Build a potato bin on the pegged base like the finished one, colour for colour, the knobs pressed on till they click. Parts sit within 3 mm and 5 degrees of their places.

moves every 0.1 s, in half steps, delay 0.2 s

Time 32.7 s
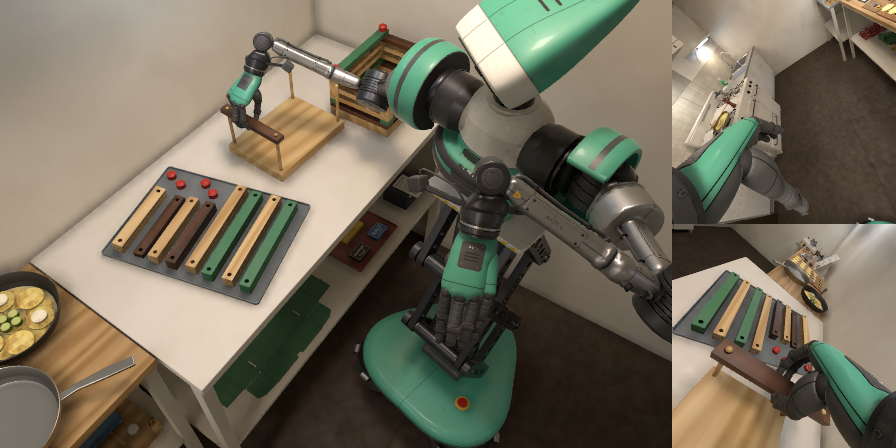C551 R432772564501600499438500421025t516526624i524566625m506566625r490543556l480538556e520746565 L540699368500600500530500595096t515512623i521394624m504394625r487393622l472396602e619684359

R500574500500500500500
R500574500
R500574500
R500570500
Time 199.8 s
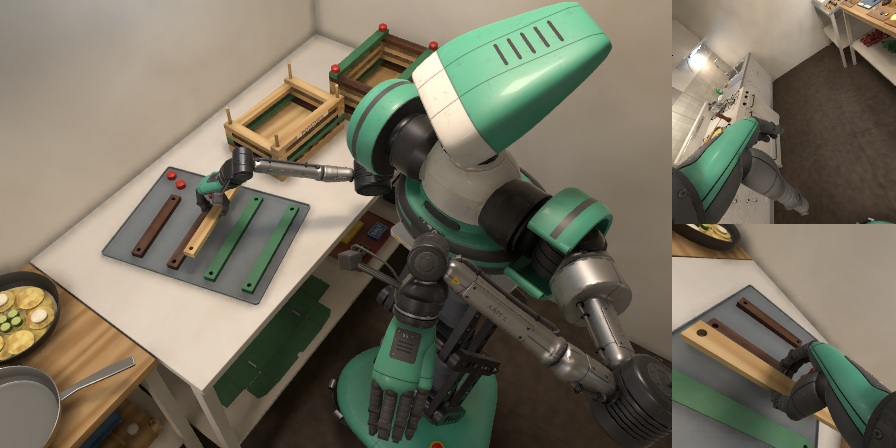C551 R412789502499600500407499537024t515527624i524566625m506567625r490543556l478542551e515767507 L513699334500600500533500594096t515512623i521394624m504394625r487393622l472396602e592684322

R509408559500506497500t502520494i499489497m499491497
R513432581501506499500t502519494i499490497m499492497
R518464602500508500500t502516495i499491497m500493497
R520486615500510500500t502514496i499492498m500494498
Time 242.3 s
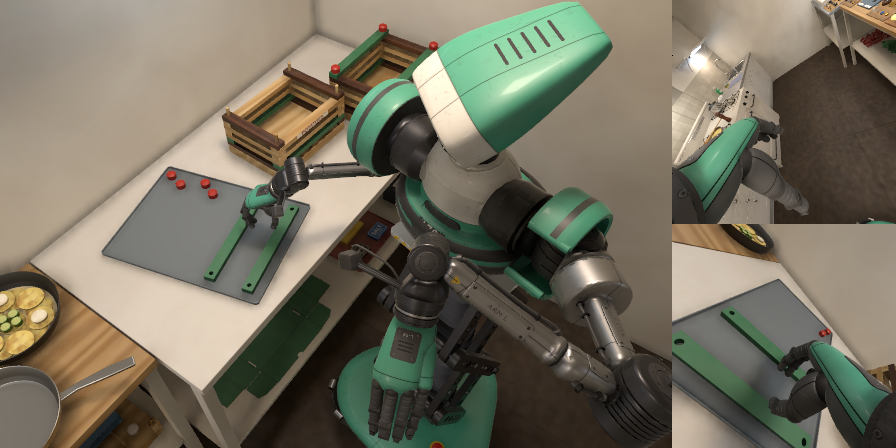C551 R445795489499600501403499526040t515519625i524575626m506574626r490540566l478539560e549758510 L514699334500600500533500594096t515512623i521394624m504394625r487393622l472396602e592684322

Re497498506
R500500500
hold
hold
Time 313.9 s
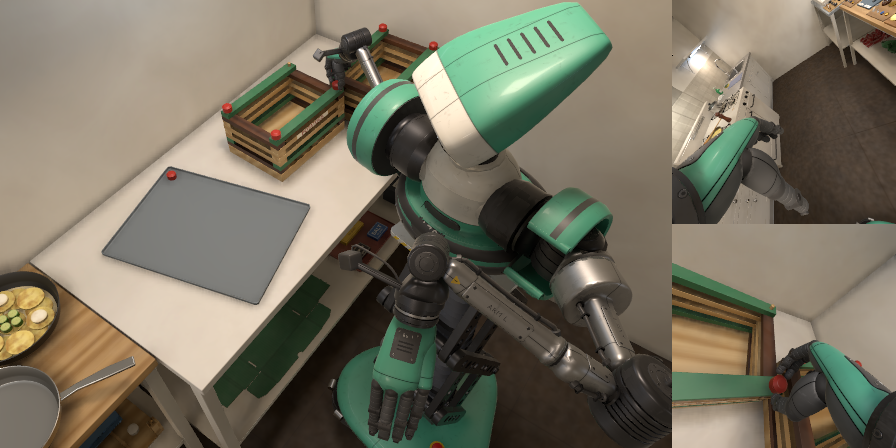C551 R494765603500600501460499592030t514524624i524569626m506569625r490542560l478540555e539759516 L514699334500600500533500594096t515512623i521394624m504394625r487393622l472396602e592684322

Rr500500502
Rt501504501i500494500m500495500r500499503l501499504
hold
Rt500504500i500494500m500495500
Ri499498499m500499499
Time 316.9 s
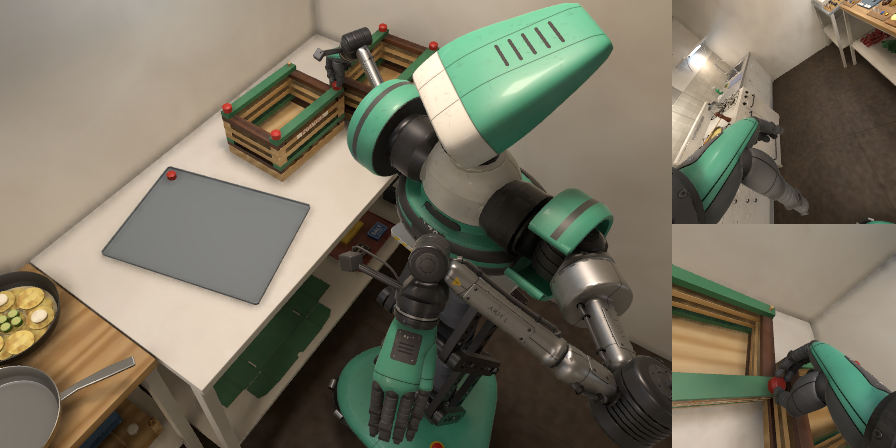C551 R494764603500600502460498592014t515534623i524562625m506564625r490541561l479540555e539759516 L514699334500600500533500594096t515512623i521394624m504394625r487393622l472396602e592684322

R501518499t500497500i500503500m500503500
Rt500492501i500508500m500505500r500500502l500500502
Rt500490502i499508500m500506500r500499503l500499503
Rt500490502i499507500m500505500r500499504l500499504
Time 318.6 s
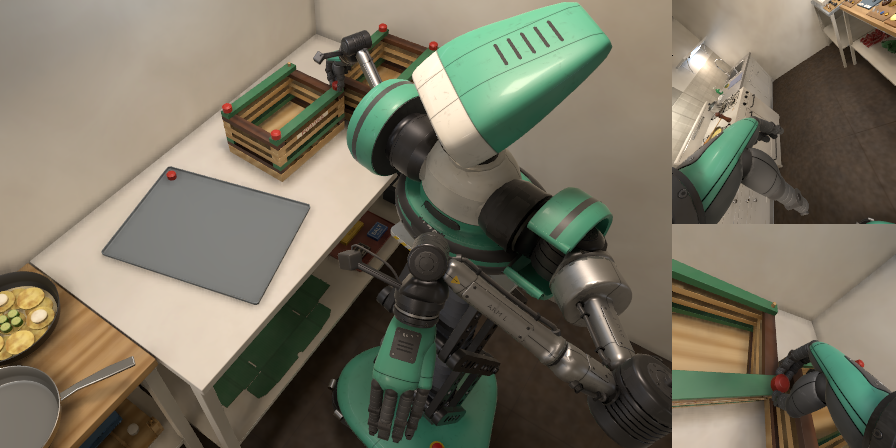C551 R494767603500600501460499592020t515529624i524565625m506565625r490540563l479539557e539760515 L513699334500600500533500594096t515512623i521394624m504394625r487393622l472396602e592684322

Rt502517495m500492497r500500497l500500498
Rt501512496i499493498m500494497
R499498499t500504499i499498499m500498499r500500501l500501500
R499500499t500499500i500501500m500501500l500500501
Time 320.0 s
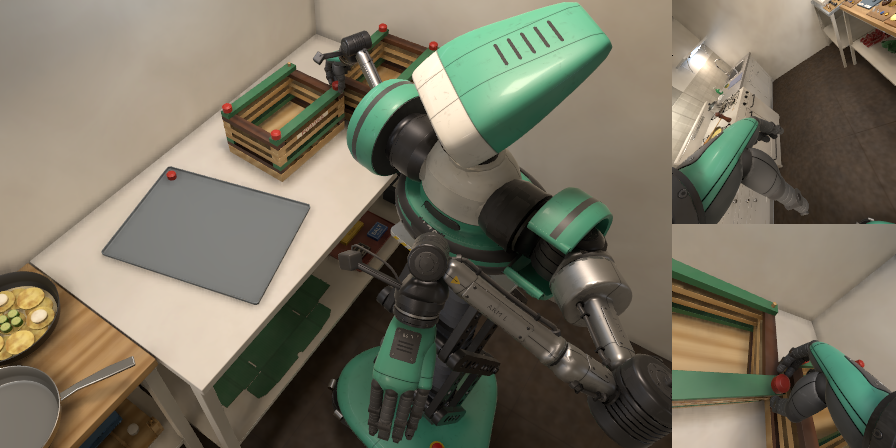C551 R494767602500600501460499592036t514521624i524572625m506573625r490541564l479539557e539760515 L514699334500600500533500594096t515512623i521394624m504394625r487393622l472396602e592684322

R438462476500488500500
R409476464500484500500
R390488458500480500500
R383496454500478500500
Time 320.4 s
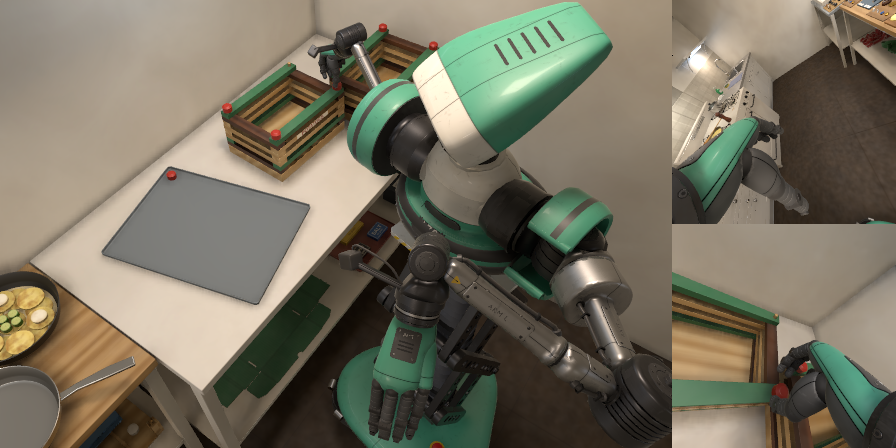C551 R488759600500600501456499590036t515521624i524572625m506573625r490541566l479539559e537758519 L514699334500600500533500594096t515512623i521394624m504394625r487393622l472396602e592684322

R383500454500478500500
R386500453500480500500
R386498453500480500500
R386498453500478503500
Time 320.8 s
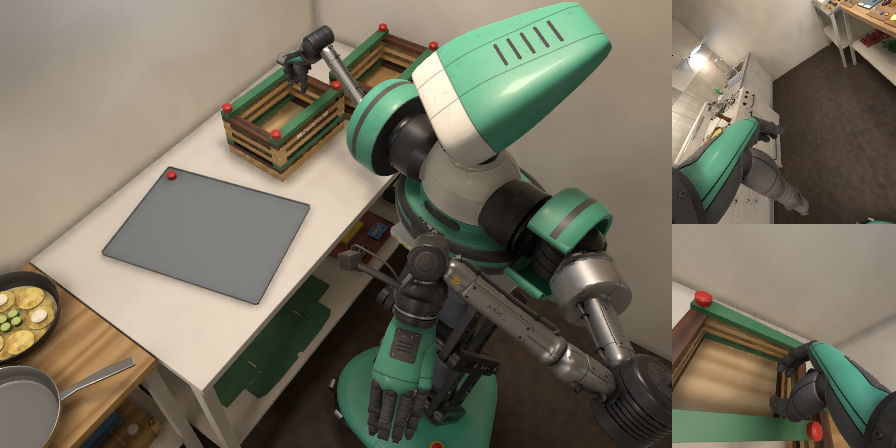C551 R460759589500600501441499581036t515521624i524572625m506573625r490541566l479539559e525758523 L513699334500600500533500594096t515512623i521394624m504394625r487393622l472396602e592684322

R384498455500478503500
R384498455499478501500
R384498455500478500500
R386506453501480501500
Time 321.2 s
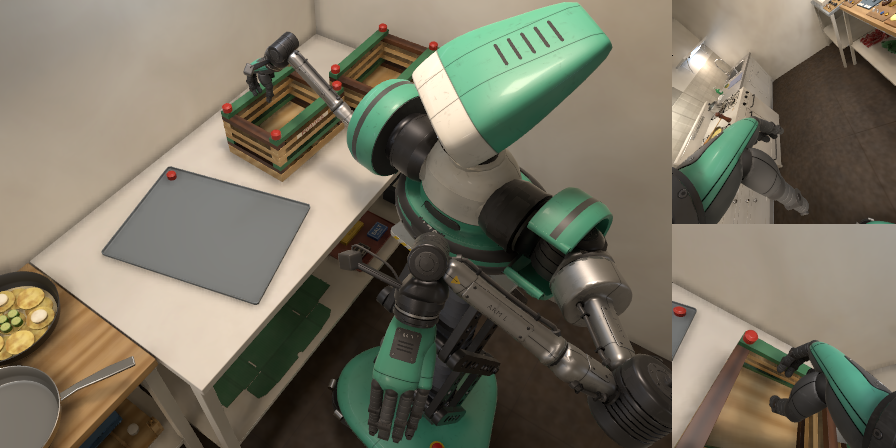C551 R438759580500600501431499572036t515521624i524572625m506573625r490541566l479539559e516756525 L514699334500600500533500594096t515512623i521394624m504394625r487393622l472396602e592684322

R387514455500480503500
R394536459499480501500
R405560462499482501500e459488495
R410578465500484503500e464492492
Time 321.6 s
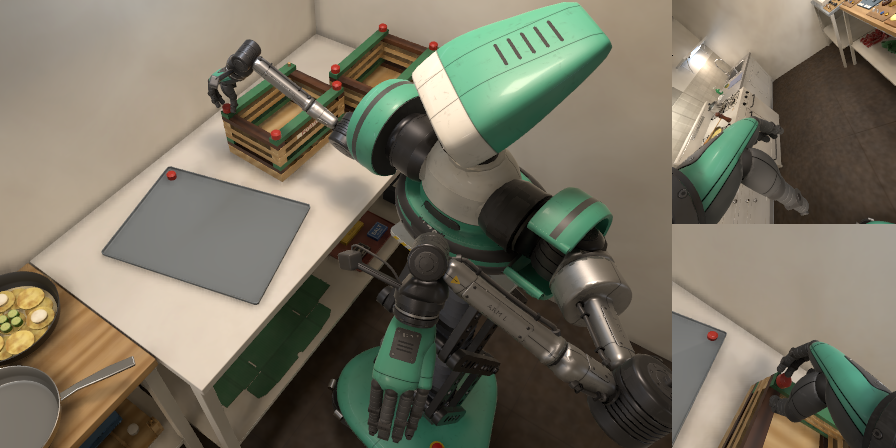C551 R410761569500600501419499559036t515521624i524572625m506573625r490541566l479539559e499750527 L513699334500600500533500594096t515512623i521394624m504394625r487393622l472396602e592684322

R413582465500484503500
R413582465500484503500
R413582465500484503500
R416578467500484503500
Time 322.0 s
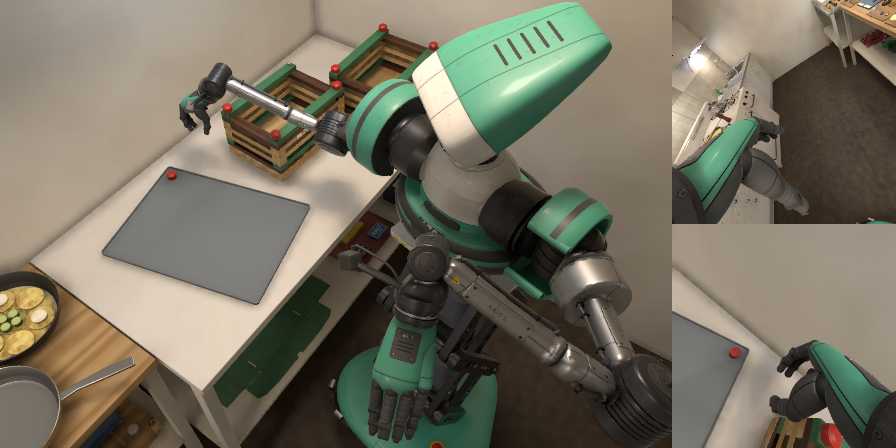C551 R391777561500600500412500548036t515521624i524572625m506573625r490541566l479539559e489747524 L514699334500600500533500594096t515512623i521394624m504394625r487393622l472396602e592684322

R422572467499486501500
R439558475500490503500
R458540484500494503500
R478522491500496503500
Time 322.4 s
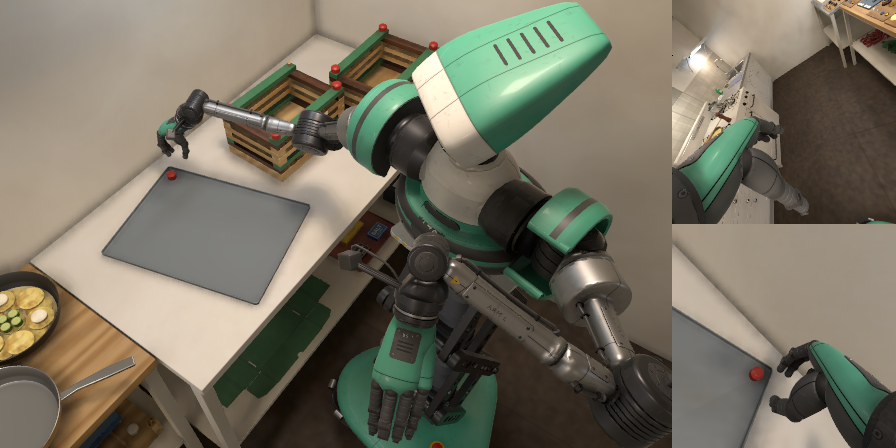C551 R373794554500600500408500538036t515521624i524572625m506573625r490541566l479539559e474741518 L513699334500600500533500594096t515512623i521394624m504394625r487393622l472396602e592684322

hold
hold
hold
hold
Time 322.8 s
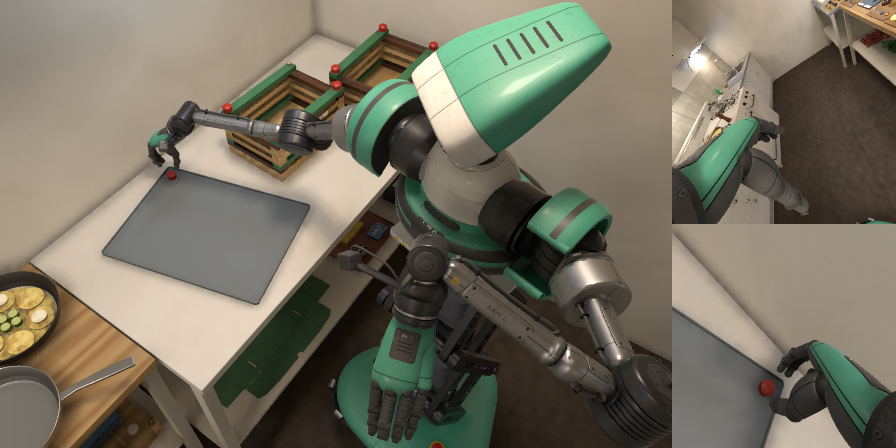C551 R369798552499600501407499536036t515521624i524572625m506573625r490541566l479539559e471739516 L513699334500600500533500594096t515512623i521394624m504394625r487393622l472396602e592684322

hold
hold
R500504497
R501510496
R503520494
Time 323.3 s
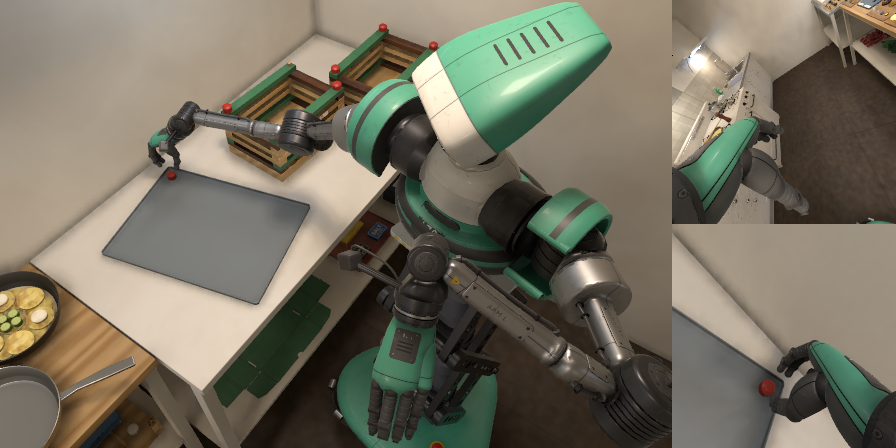C551 R369798552499600501407499536036t515521624i524572625m506573625r490541566l479539559e471739516 L513699334500600500533500594096t515512623i521394624m504394625r487393622l472396602e592684322

R501528496
R500532497
R499532499
R500520500
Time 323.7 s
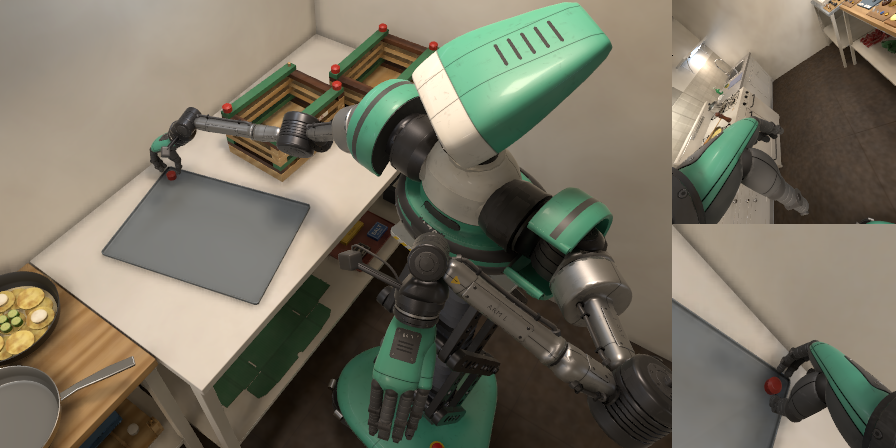C551 R369804551499600500407499536036t515521624i524572625m506573625r490541566l479539559e470739514 L513699334500600500533500594096t515512623i521394624m504394625r487393622l472396602e592684322

R500506500
hold
hold
R500502500t500503500i500497500m500497500
R500506500t500505500i500495500m500492500
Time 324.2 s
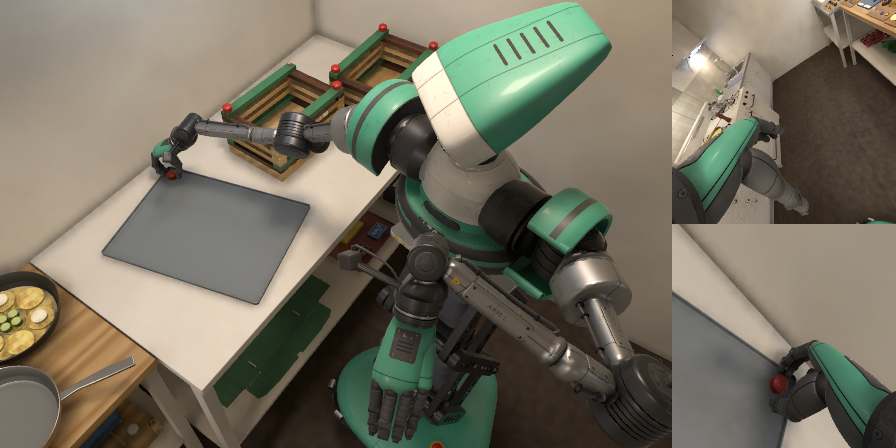C551 R369806551499600500407499536036t515521624i524572625m506573625r490541566l479539559e469739513 L513699334500600500533500594096t515512623i521394624m504394625r487393622l472396602e592684322

R500506500t500505500i500495500m500493500
R500506500t500505500i500494500m500495500
Rt500504500i500495500m500496500
Rt500504500
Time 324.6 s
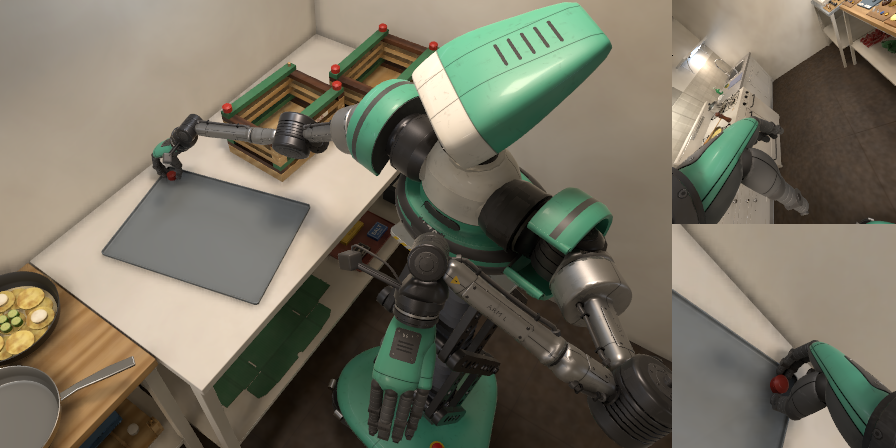C551 R369808551499600500407499536026t515526624i524567626m506566625r490541566l479539559e468738513 L513699334500600500533500594096t515512623i521394624m504394625r487393622l472396602e592684322

Rt500506499i499497499m500497499
Rt501518494i498492497m500492496r500500498l500500498
Rt503528489i498487495m499487494r500500497
Rt502525491i498488496m499488495l501500497
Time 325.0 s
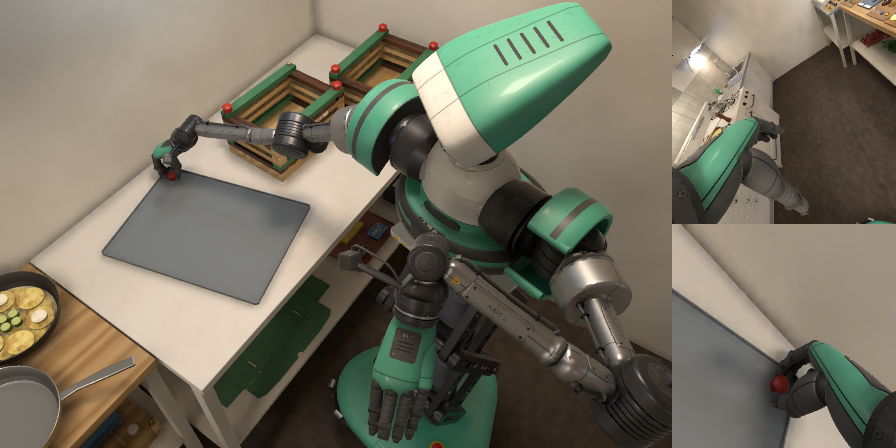C551 R369808551499600501407499536021t515528625i524564625m506564626r490541566l479539559e468738513 L513699334500600500533500594096t515512623i521394624m504394625r487393622l472396602e592684322

Rt502525491i498487496m499487495r499500497
Rr499500497l501501497
R501496501t502523492i498488496
R501482501t501522492m500488495r500500497l500500498
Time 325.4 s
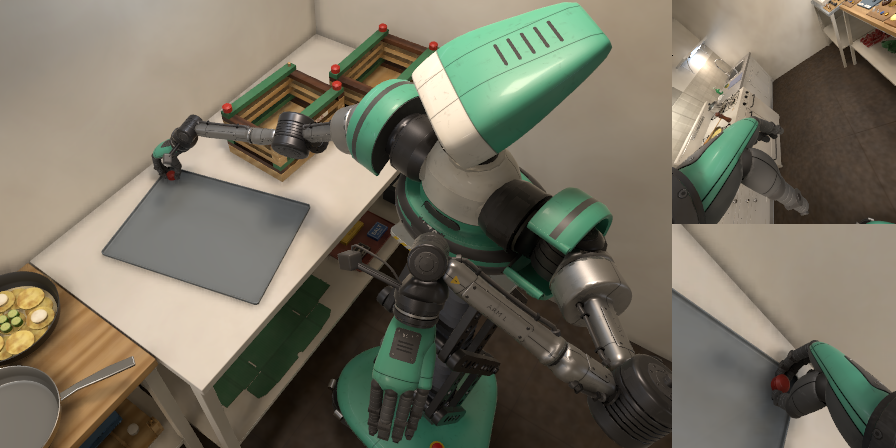C551 R369808551499600501407499536018t516530624i524563625m505564625r490540562l479539556e468738513 L513699334500600500533500594096t515512623i521394624m504394625r487393622l472396602e592684322

R503460503t501521493i498489497m500489496r500501497l500500498
R515436513500504500500t501520494i499490497m500490496l500500498
R527416524499508499500t501519494r500501498l500501498
R540404536499510499500t501518494i499491497r500501498
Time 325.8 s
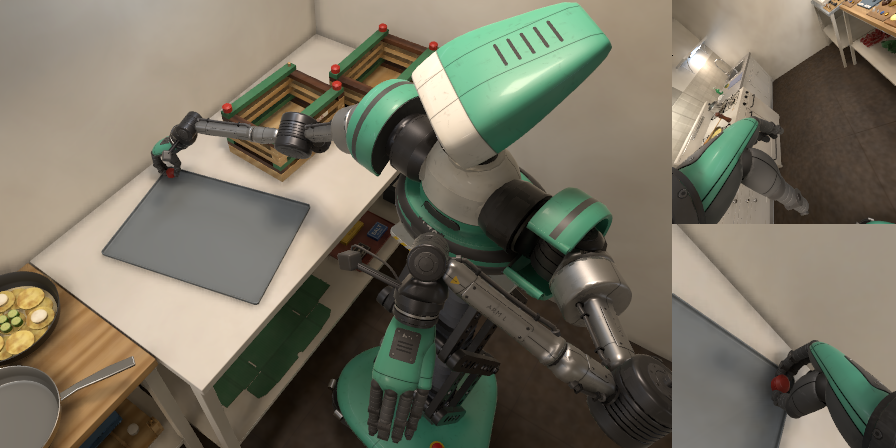C551 R370802552499600501407499536019t515530624i523563625m505564625r490541559l479540553e473741516 L513699334500600500533500594096t515512623i521394624m504394625r487393622l472396602e592684322

R549400544500512500500t501517495m500491496l500501499
R553402548501512499500t501516495i498492497r500501499l500501499
R555402550500514497500i498492498r500501499
R556404551499514499500l500501499
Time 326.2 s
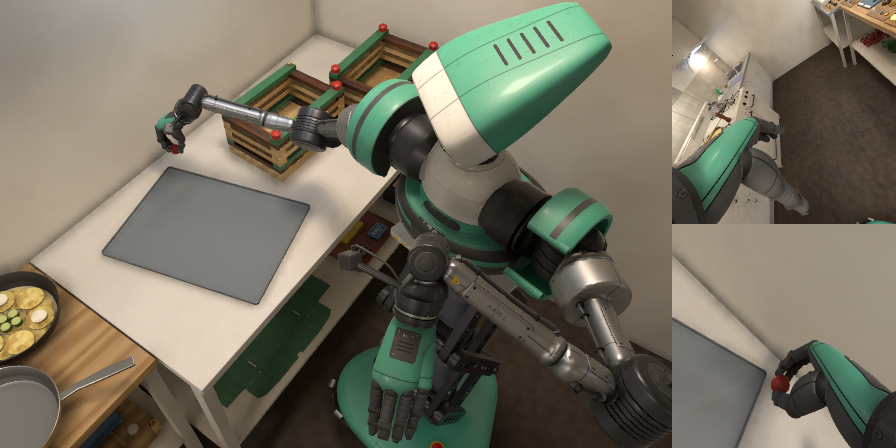C551 R379782560498600501410498543019t515529624i524563625m506564625r490542557l478541552e482742525 L514699334500600500533500594096t515512623i521394624m504394625r487393622l472396602e592684322

R559412554499516499500t501518494
R570436563499518499500
R582464574501520499500
R589484580501522499500t500516495
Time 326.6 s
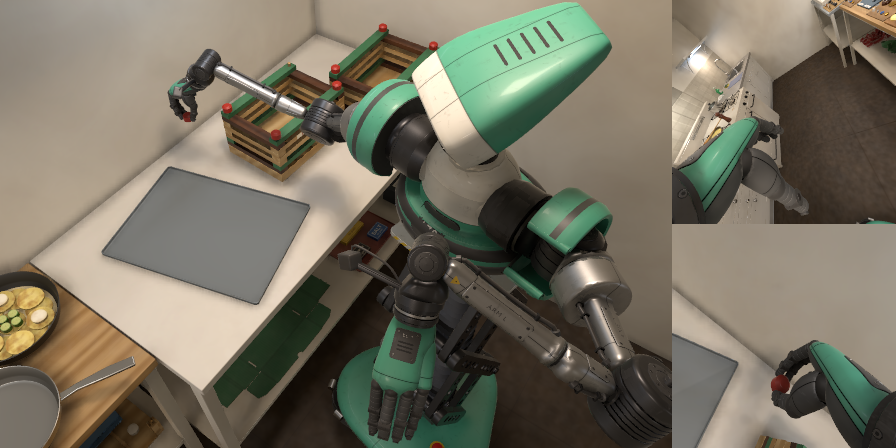C551 R391762571499600501415499553019t515530624i524563626m506564625r490543556l478542551e488741529 L513699334500600500533500594096t515512623i521394624m504394625r487393622l472396602e592684322

R591494585499524499500
R591500585499524499500
R591502582501522499500
R591504582501522499500
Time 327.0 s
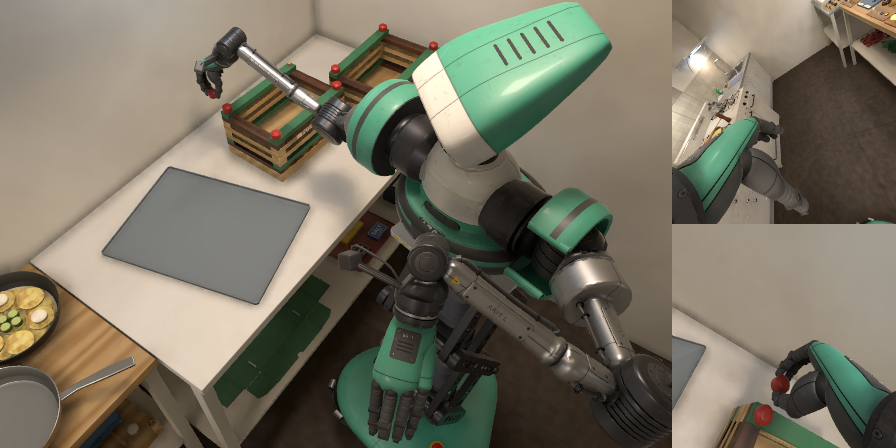C551 R410758589499600500425499567019t515529624i524563626m506564625r490543556l478542551e495743531 L514699334500600500533500594096t515512623i521394624m504394625r487393622l472396602e592684322

R592504583501524499500
R591504582499524499500e531490517
R591504582499522499500
R591504582501522499500
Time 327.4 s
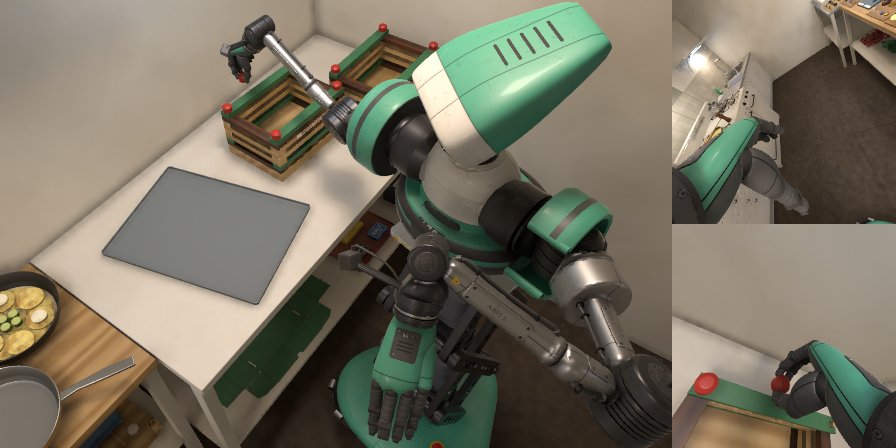C551 R430758606499600501438498578019t515529624i524563626m506564625r490543556l478542551e502743534 L513699334500600500533500594096t515512623i521394624m504394625r487393622l472396602e592684322

R589506580501524499500
R583510575501522499500
R573514566501518499500
R553514548501514499500
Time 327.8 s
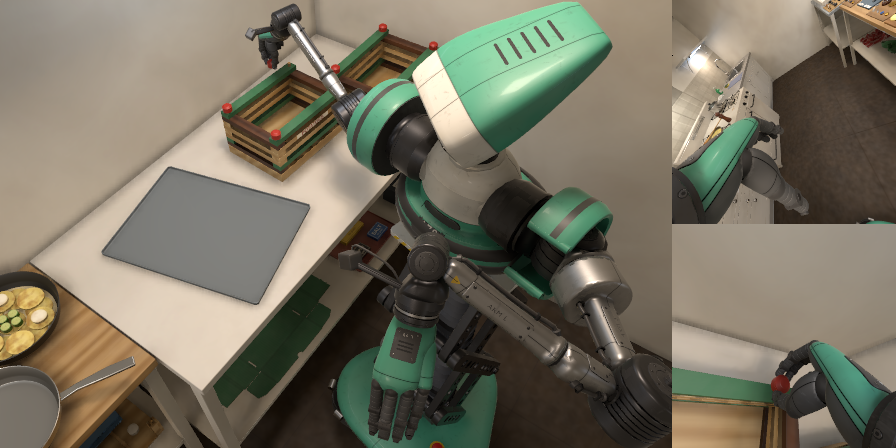C551 R449759624499600501452499588019t515529624i524563626m506564625r490543556l478542551e506739538 L514699334500600500533500594096t515512623i521394624m504394625r487393622l472396602e592684322

R533510532503510500500
R515506516
hold
hold
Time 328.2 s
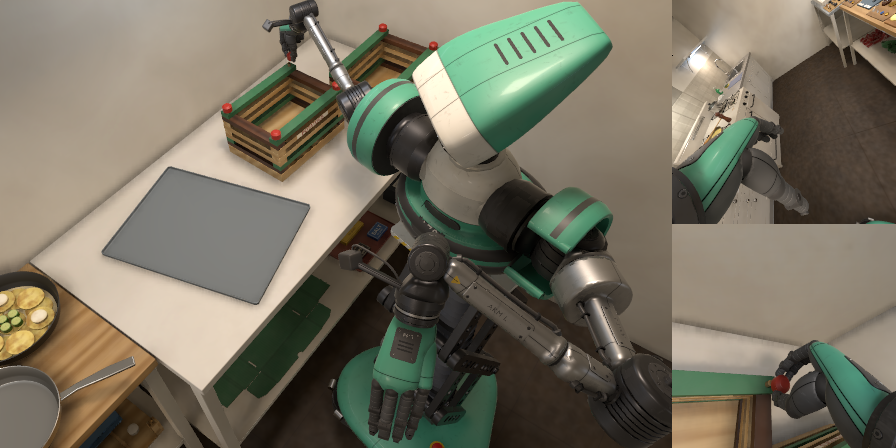C551 R460761634499600502460498592019t515529624i524563626m506564625r490543556l478542551e508737540 L514699334500600500533500594096t515512623i521394624m504394625r487393622l472396602e592684322

hold
hold
hold
hold
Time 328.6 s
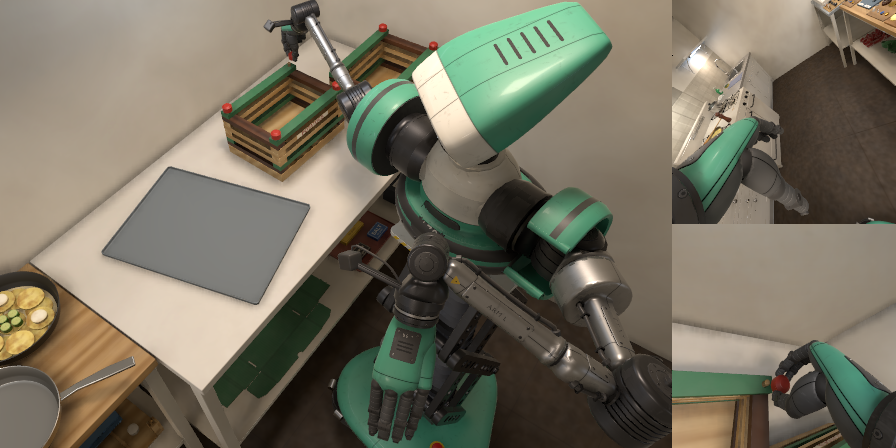C551 R460761634500600502460498592019t515529624i524563626m506564625r490543556l478542551e508737540 L514699334500600500533500594096t515512623i521394624m504394625r487393622l472396602e592684322

R494500497
R488500495501500501500
R484502494
R485506492501500501500
R488508495
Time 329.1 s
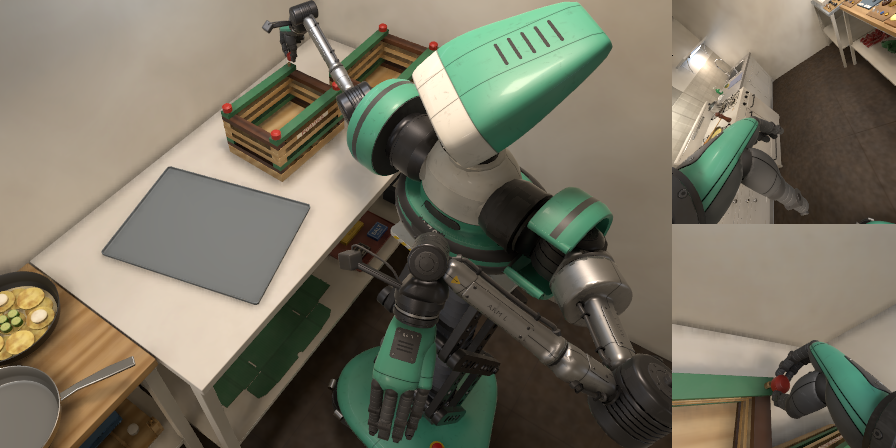C551 R458762633499600503460497592019t515529624i524563626m506564625r490543556l478542551e508738539 L513699334500600500533500594096t515512623i521394624m504394625r487393622l472396602e592684322

R496510499
R499510499
R499508499
R499506501
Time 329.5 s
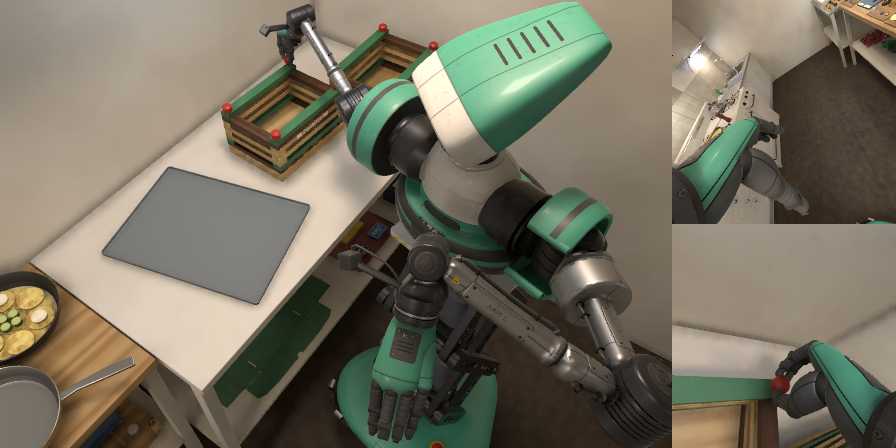C551 R456764632499600503460497592019t515529624i524563626m506564625r490543556l478542551e507739538 L513699334500600500533500594096t515512623i521394624m504394625r487393622l472396602e592684322

R500504503
R501504501
R503504500
R501506499
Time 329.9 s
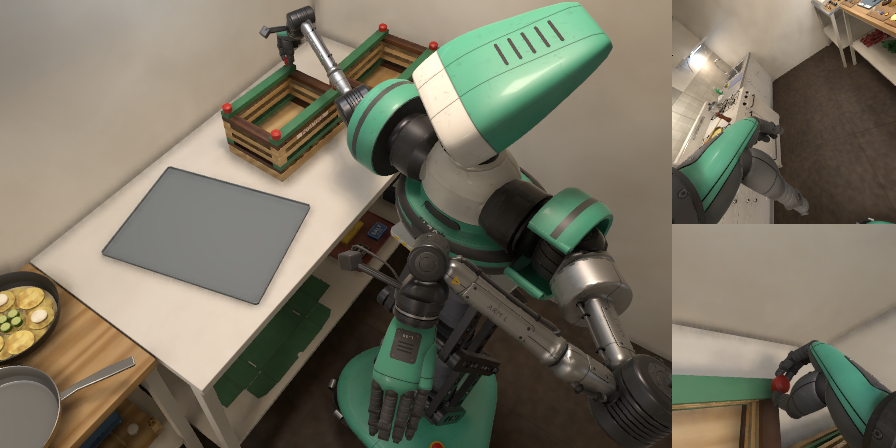C551 R456765633499600503460497592019t515529624i523562625m506564625r490543556l478542551e507739538 L514699333500600500533500594096t515512623i521394624m504394625r487393622l472396602e592684322

R500506497
R500504500
R500504500
R500502500
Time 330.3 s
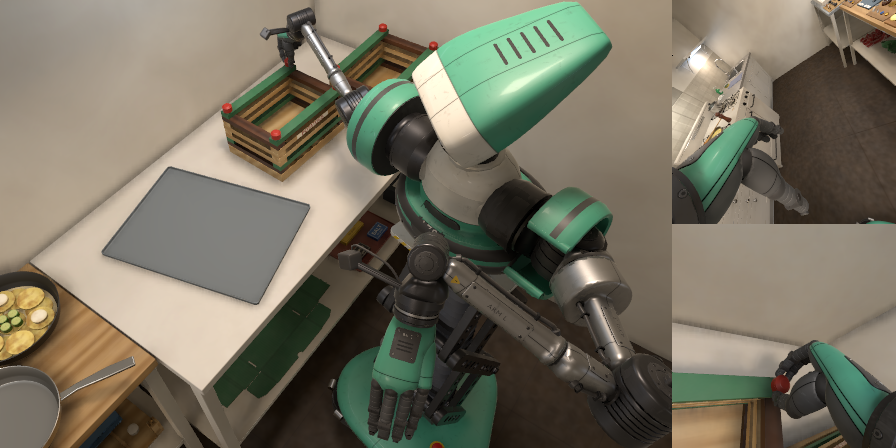C551 R456766632499600503460497592019t515529624i523563626m506564625r490543556l478542551e507740538 L513699334500600500533500594096t515512623i521394624m504394625r487393622l472396602e592684322

hold
hold
Rt500508498i500496499m500496499
R500502500t500501500i500499500m500499500
Rt500499500i500501500m500501500
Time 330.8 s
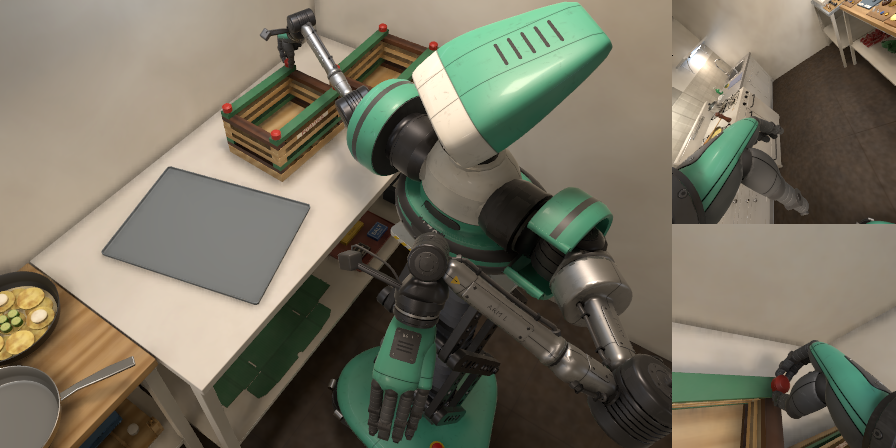C551 R456766632499600503460497592019t515529624i523562626m506564625r490543556l478542551e507740538 L513699334500600500533500594096t515512623i521394624m504394625r487393622l472396602e592684322

Rt500499500i500502500m500502500
R500498500t500498500i500503500m500502500
R503492500499500499500t500498500i500503500m500503500
R503488500t500496500i499504500m500504500
R501488499499500499500t500498500i500504500m500503500r500499502l500499501
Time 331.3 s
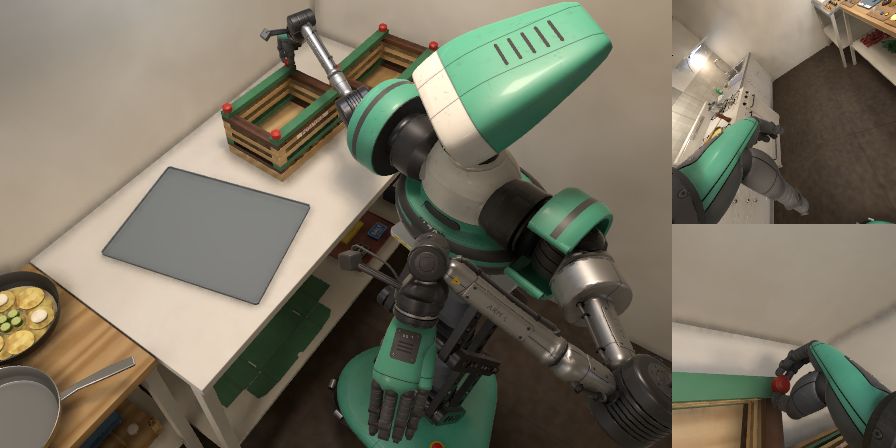C551 R456767632499600503460497592024t514527624i524565626m506566625r490543556l478542551e507740538 L514699334500600500533500594096t515512623i521394624m504394625r487393622l472396602e592684322

Rr500497503l501497503
Rr500498506l500499504
Rt501500500r500499504l501499503
Rm501500500r500500503l501499506
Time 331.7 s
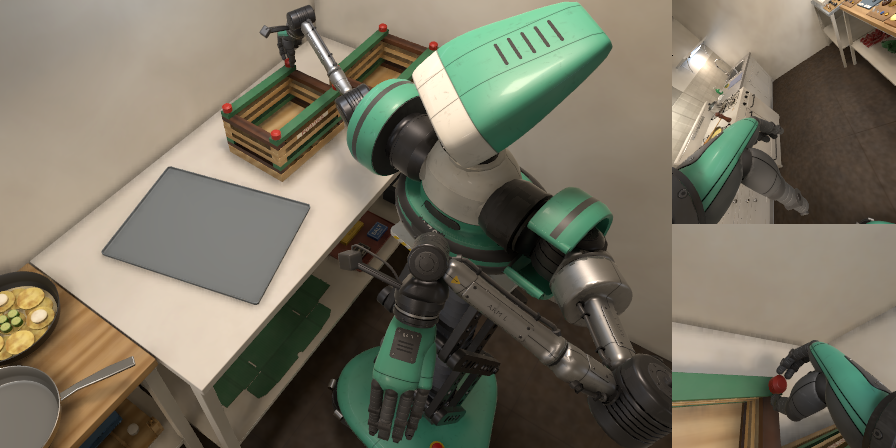C551 R457765632500600502460498592031t514524624i524569626m506570625r490541558l478540553e507739538 L514699334500600500533500594096t515512623i521394624m504394625r487393622l472396602e592684322

Rt501503500i500496500m501497500r500500505
R500498500t500505500i500494500m500495500
Ri500494500m500495500
Rt500504500i500498500m500495500
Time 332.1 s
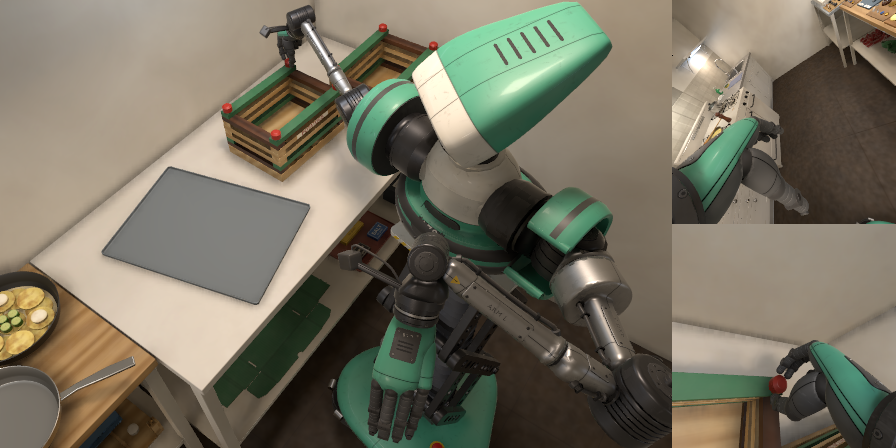C551 R457765632500600502460498592030t515524624i524569626m506569625r490540563l479539558e507739538 L513699334500600500533500594096t515512623i521394624m504394625r487393622l472396602e592684322

Rt500504499i499495499m500497499
Rt502517495i498489497m500492497r500500498l500501498
Rt503526490i498485495m499487494r500500497
Rt502519494i498488496m499490496l501500497
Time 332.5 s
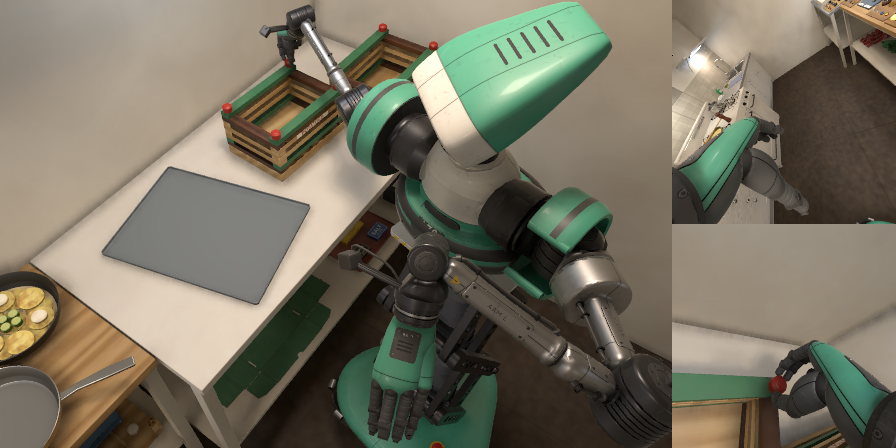C551 R457764632500600502460498592023t515528624i524566626m506565626r490540566l479539559e507739538 L513699334500600500533500594096t515512623i521394624m504394625r487393622l472396602e592684322

Rt501519494i498488496m499490496r500500497l501500497
Rt501515495i498488496m500490496r500500497
Rt500508498i499493498m501493497l500500498
R501510501t500502500i499496499m501495498r500500497l500501498
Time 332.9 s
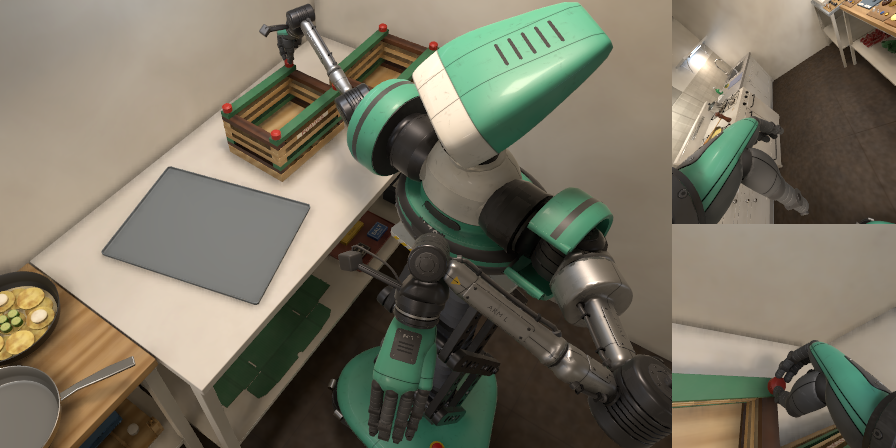C551 R457763632500600502460498592011t516536622i523561625m505563625r490540562l479539556e507739539 L514699333500600500533500594096t515512623i521394624m504394625r487393622l472396602e592684322

R501514501t500499501i500499500m500497499r500501499
R501516499m500495498l500501500
R501520499m500496498l500500501
R501524501m500495498r499501501
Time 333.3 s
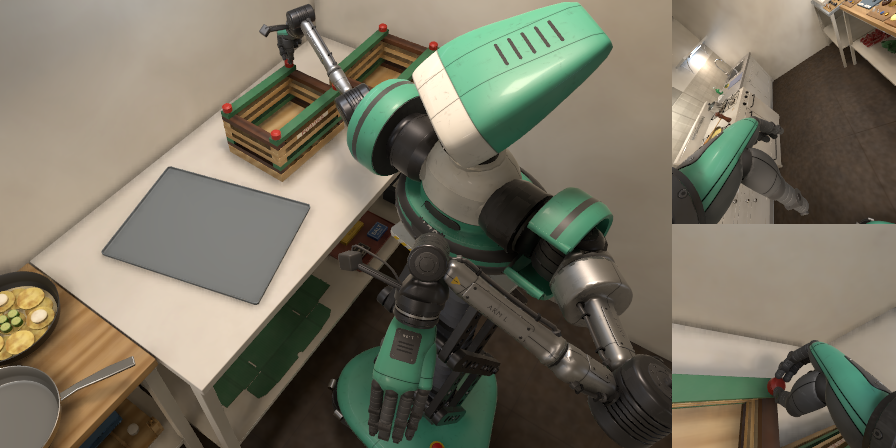C551 R456764632499600503460497592013t515534623i524560625m506564625r491540559l479540554e507739538 L514699333500600500533500594096t515512623i521394624m504394625r487393622l472396602e592684322

R503526500
R503530500
R501532501
Rt501502499m500497499
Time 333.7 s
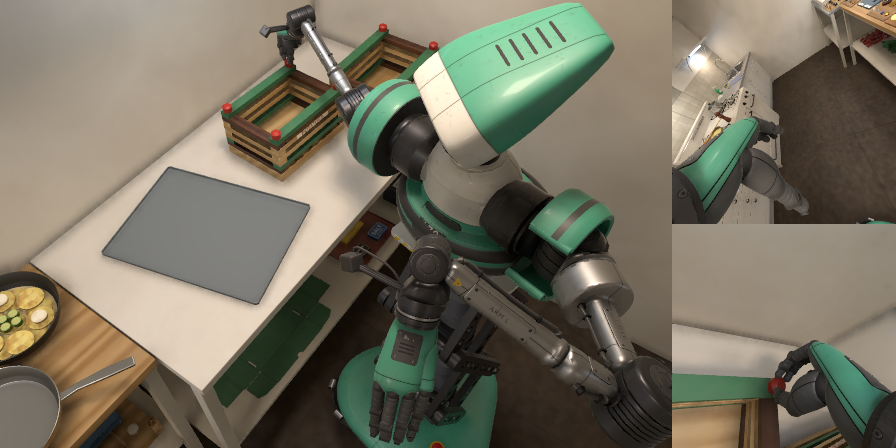C551 R456764632499600503460497592013t515534623i524561625m506564625r490541560l479540555e507739538 L514699333500600500533500594096t515512623i521394624m504394625r487393622l472396602e592684322

R501532501
hold
Rt501502500
R503530500t501501500m500498500
